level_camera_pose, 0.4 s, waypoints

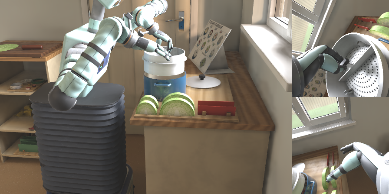R 34 284 1143, 39 58 72, 81 15 -56, 81, tips 13 -10 103, 18 89 104, 3 90 105. L 79 365 1468, 4 98 21, -99 0 15, 7, tips 12 -28 104, 17 -48 106, 4 -49 106. Base. Camera 589, -1 37 93, 100 3 0
R509571536539558572581515444081t500500500i500500500m500500500 L520591617504598521401500515007t500500500i500500500m500500500 B500500500

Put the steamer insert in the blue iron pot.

R508571536539558572581515444081 L520596617506598521401503514000t501485495i500512495m500505498
